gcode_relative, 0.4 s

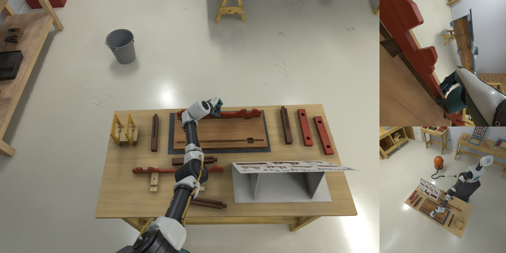R 343 -824 63, -42 -36 -83, 71 -70 -5, 5, tips 16 33 123, 23 53 125, 7 52 125, -10 40 58, -20 38 54. Base. Camera -116 -239 1156, 40 -33 -85, -71 -70 -6

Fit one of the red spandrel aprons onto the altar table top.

G91 G1 X1.0 Y0.0 Z-4.5 A1.0 B0.5 C0.4 S0.0
